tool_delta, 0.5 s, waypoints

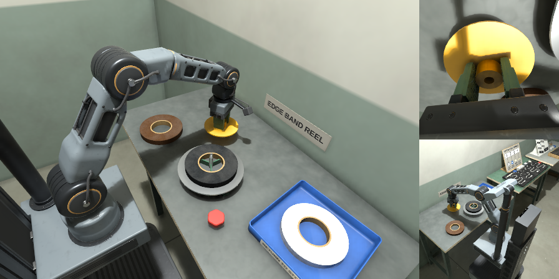R 55 529 687, 0 100 0, -45 0 -89, 35. Base. Camera 1421, 1 67 74, 100 -2 0

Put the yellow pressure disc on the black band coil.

R520572432500500500465 B500500500
